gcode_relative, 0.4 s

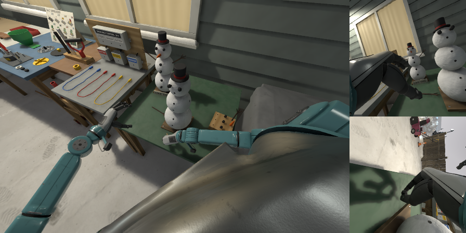R 404 -181 30, 54 -18 -82, 32 95 1, 4, tips 15 33 124, 16 59 125, 7 44 69. L 522 -37 238, 15 -74 -65, -67 40 -62, 85, tips 15 3 125, 21 -97 126, 4 -96 125. Base. Head -33 54. Camera 114 -40 702, 49 -32 -81, -55 -84 0

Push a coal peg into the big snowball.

T1 G91 G1 X-0.9 Y6.2 Z36.4 A4.6 B-0.7 C-12.2 S0.0
T1 M100 (middle) 0.1 0.2 -2.9
T2 G91 G1 X0.0 Y0.0 Z0.0 A0.0 B0.0 C0.0 S85.2
